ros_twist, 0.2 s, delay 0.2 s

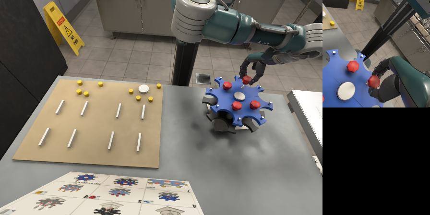R 412 78 180, 9 1 -100, -98 -15 -9, 27, tips 15 25 125, 24 67 125, 6 67 125, -10 43 55, -22 42 50. Base. Camera 808 -357 611, -58 13 -81, 17 98 4

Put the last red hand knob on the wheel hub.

twist: {linear: {x: 0.006, y: -0.005, z: -0.012}, angular: {x: 0.00, y: 0.00, z: 0.00}}
gripper: {position: 0.012}
thumb: {thumb_x: 0.000, thumb_y: 0.000, thumb_z: 0.000}
index: {index_x: 0.000, index_y: 0.000, index_z: 0.000}
middle: {middle_x: 0.000, middle_y: 0.000, middle_z: 0.000}
ring: {ring_x: 0.000, ring_y: 0.000, ring_z: 0.000}
little: {little_x: 0.000, little_y: 0.000, little_z: 0.000}
cmd_vel: {linear: {x: 0.000, y: 0.000}, angular: {z: 0.00}}
